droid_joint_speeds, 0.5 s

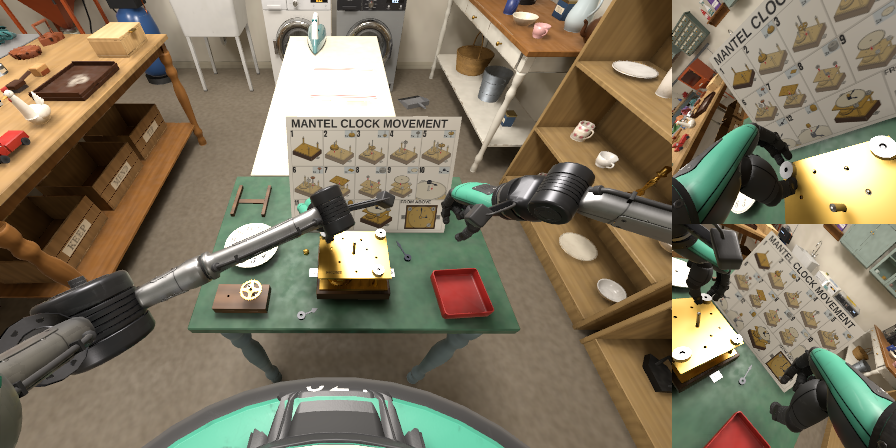R joints 47 76 -68 121 50 -46 36, 428 -240 1035, 1 1 -100, 94 34 1, 17, tips 15 24 124, 15 69 125, 6 44 74, -9 40 66, -22 39 59. L joints 39 19 -66 97 6 -90 79, 467 23 969, 1 1 -100, -96 -29 -1, 24, tips 14 -26 125, 24 -65 125, 6 -64 125, -10 -43 56, -22 -42 51. Torso joints 436. Base. Head 0 52. Camera 77 0 1489, 62 0 -78, 0 -100 0

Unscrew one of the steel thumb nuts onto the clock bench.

[0.00, 0.00, 0.00, 0.00, 0.00, 0.00, 0.00, 0.82, 0.000, 0.000, 0.000, 0.000, 0.000, 0.000, 0.000, 0.000, 0.000, 0.000, 0.000, 0.000, 0.000, 0.000, 0.000, 0.33, 0.50, -0.20, -0.04, 1.42, 1.25, -2.15, 0.69, 0.001, 0.003, 0.000, 0.000, -0.007, 0.002, 0.000, -0.008, -0.001, 0.001, 0.008, 0.018, 0.001, 0.004, 0.015, -0.001, 0.000, 0.000, 0.000, 0.00, 0.00]
